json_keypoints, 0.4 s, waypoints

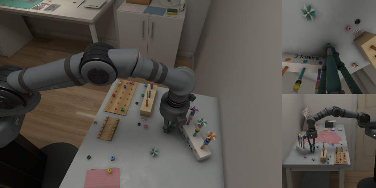R 715 -74 15, 0 1 -100, -91 41 1, 13. Base. Camera 536 -385 647, 12 63 -77, 99 -17 1
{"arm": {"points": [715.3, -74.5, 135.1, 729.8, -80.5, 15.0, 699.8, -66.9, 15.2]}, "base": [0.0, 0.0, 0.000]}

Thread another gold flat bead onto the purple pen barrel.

{"arm": {"points": [710.7, -45.1, 189.7, 719.5, -48.5, 69.6, 701.3, -40.2, 69.8]}}
